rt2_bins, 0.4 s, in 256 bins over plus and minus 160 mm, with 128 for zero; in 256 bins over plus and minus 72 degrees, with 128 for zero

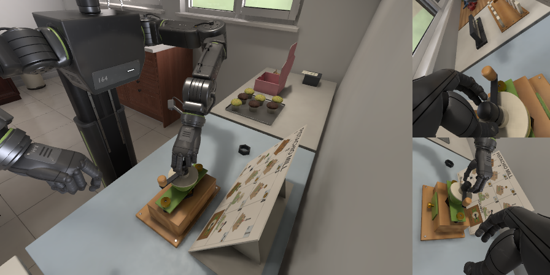R 439 -342 272, -1 0 -100, 67 74 0, 38, tips 12 14 104, 20 65 105, 6 64 105, -9 34 55, -18 33 50. L 519 -121 196, 1 2 -100, -30 96 2, 34, tips 13 -16 104, 20 -62 105, 6 -63 105, -8 -34 53, -18 -33 47. Base. Camera 771 -409 591, -42 67 -62, 83 56 4

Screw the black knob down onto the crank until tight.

0 128 128 128 128 128 128 136 128 128 128 128 128 128 128 128 128 128 128 128 128 128 128 128 127 128 128 128 133 147 128 128 128 128 128 129 128 128 128 128 128 129 129 128 129 128 128 128
